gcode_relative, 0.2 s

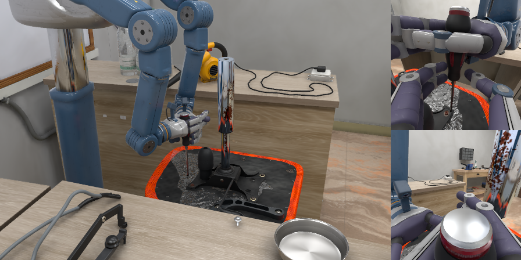R 443 -77 862, 47 88 2, 88 -47 6, 0, tips 0 34 134, 12 9 153, -12 9 153. L 406 -133 805, 37 -92 -11, -93 -38 0, 29, tips 0 24 145, 12 -23 147, -12 -22 146. Camera 831 -1193 1364, -31 85 -42, 94 34 -2

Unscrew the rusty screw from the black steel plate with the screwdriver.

T1 G91 G1 X-2.5 Y0.8 Z0.7 A-0.1 B0.8 C-6.1 S0.0
T1 M100 (thumb) 0.0 -1.1 0.9
T1 M100 (index) 0.0 -1.1 2.9
T1 M100 (middle) 0.0 -1.8 -1.6
T2 G91 G1 X-8.6 Y4.9 Z1.6 A0.0 B0.0 C0.0 S29.2
